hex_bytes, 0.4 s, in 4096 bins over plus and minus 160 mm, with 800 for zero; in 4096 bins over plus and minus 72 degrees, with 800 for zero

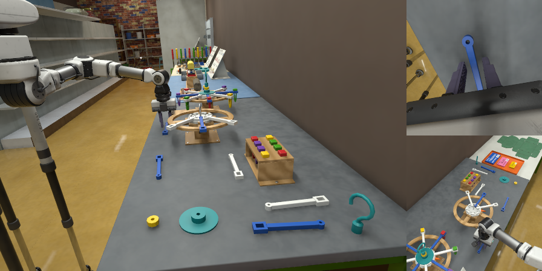R -201 385 1167, 0 100 1, 100 0 7, 30. Base. Camera 402, -2 36 93, 100 6 0

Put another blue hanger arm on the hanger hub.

800800800800800800FFF800800800
